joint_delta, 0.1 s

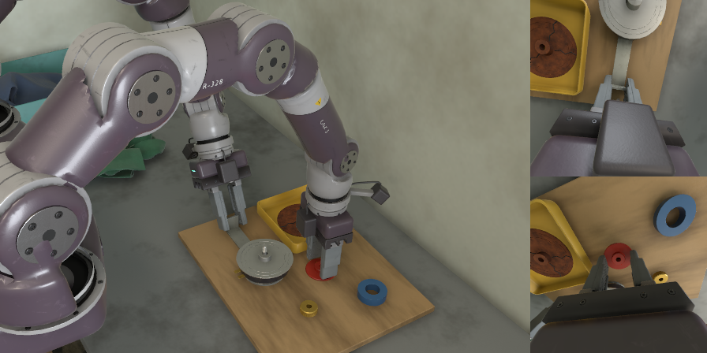R joints -12 54 30 66 1 30 -161, 508 -92 34, 0 1 -100, -13 -99 -1, 40. L joints -1 39 52 72 61 32 -147, 426 77 35, -2 -47 -88, -100 2 1, 26. Torso joints 793. Base. Camera 17 -720 786, 42 69 -59, 86 -51 1

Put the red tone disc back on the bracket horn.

R500508500495500496499500 L500501498501498501504475 B500500500
